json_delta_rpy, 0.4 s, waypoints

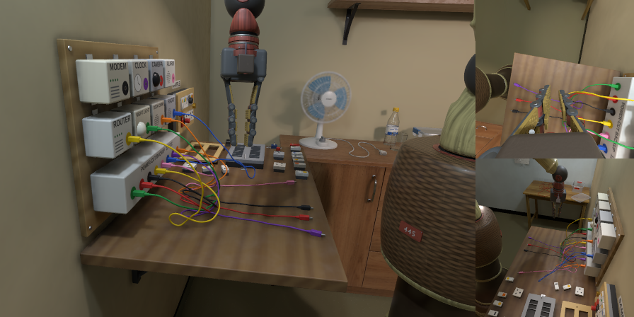R 594 -150 241, 5 18 -98, 96 -28 0, 18. Base. Camera 859 451 405, -38 -87 -31, -92 38 4

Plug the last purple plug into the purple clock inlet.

{"arm": {"position": {"x": -76.1, "y": 22.7, "z": -60.8}, "rotation": {"roll": 0.4, "pitch": 0.3, "yaw": 34.0}}, "base": {"forward": 0.1, "left": -0.1, "turn_left": 0.0}}
